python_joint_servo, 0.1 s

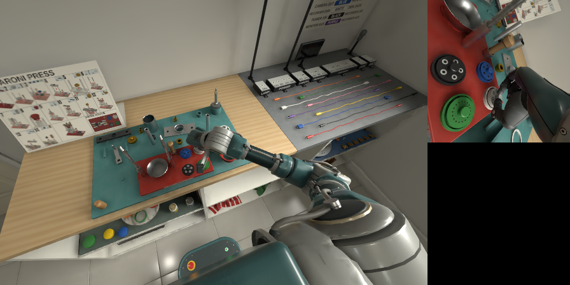R joints 20 41 -42 116 21 -62 6, 503 -108 41, 25 -19 -95, 75 65 6, 2, tips 17 34 106, 18 58 108, 7 45 63, -10 43 56, -22 41 51. Torso joints 729. Base. Camera 120 -29 639, 53 -20 -83, -36 -93 0
arm.servo_j([0.347, 0.714, -0.735, 2.029, 0.373, -1.074, 0.113])
arm.gripper.move(0.002)
arm.move_thumb(0.017, 0.034, 0.106)
arm.move_index(0.018, 0.058, 0.108)
arm.move_middle(0.007, 0.045, 0.063)
arm.move_ring(-0.010, 0.043, 0.056)
arm.move_little(-0.022, 0.041, 0.051)
torso.move(0.729)
base.move(0.000, 0.000, 0.000)

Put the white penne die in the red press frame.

arm.servo_j([0.342, 0.709, -0.738, 2.015, 0.366, -1.061, 0.112])
arm.gripper.move(0.000)
arm.move_thumb(0.018, 0.039, 0.104)
arm.move_index(0.019, 0.052, 0.104)
arm.move_ring(-0.010, 0.044, 0.056)
